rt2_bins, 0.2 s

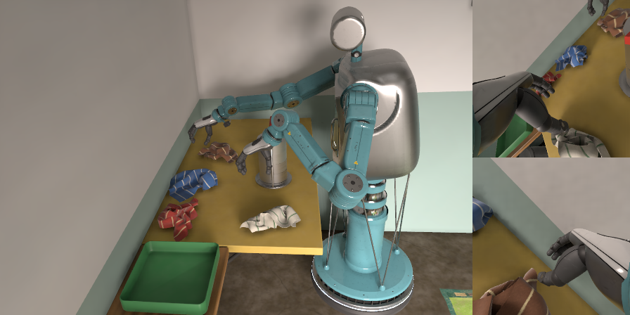R 750 -49 75, 27 4 -96, 95 17 28, 40, tips 15 19 124, 21 74 125, 4 74 125. L 413 344 174, 0 0 -100, -100 -1 0, 67, tips 15 -6 124, 24 -88 126, 6 -88 125. Base. Camera 175 1464 865, 23 -84 -48, -97 -22 -8

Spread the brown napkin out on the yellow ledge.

0 128 128 128 128 128 128 142 128 127 128 128 128 128 128 128 128 128 128 128 128 128 128 77 128 128 128 128 128 128 128 128 128 128 128 128
